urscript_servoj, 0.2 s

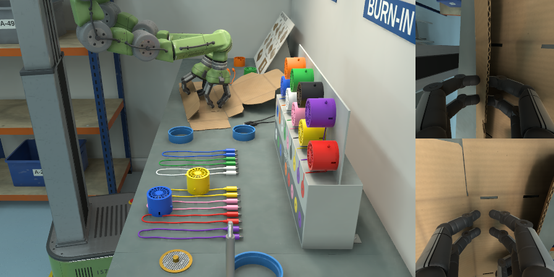R joints -15 5 55 33 143 120 -24, 524 -57 19, -9 5 -99, -100 2 9, 14, tips 18 -15 146, 18 16 146, -18 16 146, -18 -16 146. L joints -16 15 38 36 113 166 -59, 435 58 21, -51 1 -86, 86 -2 -51, 1, tips 18 2 126, 18 -15 128, -18 -15 128, -18 1 128. Torso joints 706. Base. Camera 217 -1596 608, 16 89 -43, 98 -18 -2
servoj([-0.2687, 0.0911, 0.9517, 0.5721, 2.5012, 2.0869, -0.4131]) # right
rq_move(226) # right
set_thumb([0.018, -0.015, 0.146]) # right
set_index([0.018, 0.016, 0.146]) # right
set_middle([-0.018, 0.016, 0.146]) # right
set_ring([-0.018, -0.016, 0.146]) # right
servoj([-0.2862, 0.2610, 0.6702, 0.6198, 1.9704, 2.8916, -1.0240]) # left
rq_move(254) # left
set_thumb([0.018, 0.002, 0.126]) # left
set_index([0.018, -0.015, 0.128]) # left
set_middle([-0.018, -0.015, 0.128]) # left
set_ring([-0.018, 0.001, 0.128]) # left
set_torso([0.706])
set_base([0.000, 0.000, 0.0000])

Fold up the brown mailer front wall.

servoj([-0.2629, 0.1084, 0.9282, 0.5581, 2.5177, 2.0794, -0.4145]) # right
rq_move(216) # right
set_thumb([0.018, -0.019, 0.149]) # right
set_index([0.018, 0.015, 0.147]) # right
servoj([-0.2785, 0.4146, 0.4829, 0.5810, 2.0181, 2.8467, -0.9933]) # left
rq_move(255) # left
set_thumb([0.018, -0.007, 0.119]) # left
set_index([0.018, 0.006, 0.118]) # left
set_middle([-0.018, 0.004, 0.119]) # left
set_ring([-0.018, -0.019, 0.111]) # left
set_torso([0.705])
set_base([0.000, 0.000, -0.0001])
